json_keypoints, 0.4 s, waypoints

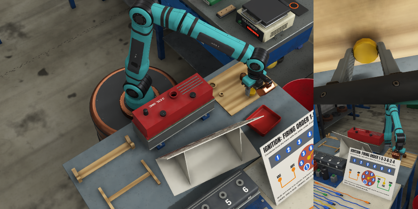R 633 302 33, 1 0 -100, 4 100 0, 40. Camera 1324 -681 1553, -49 31 -81, 61 79 -7
{"arm": {"points": [632.4, 302.5, 152.7, 631.9, 272.2, 32.8, 634.3, 332.5, 32.7]}}

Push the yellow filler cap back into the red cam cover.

{"arm": {"points": [629.1, 293.1, 207.1, 628.8, 267.5, 87.2, 630.8, 318.3, 87.1]}}
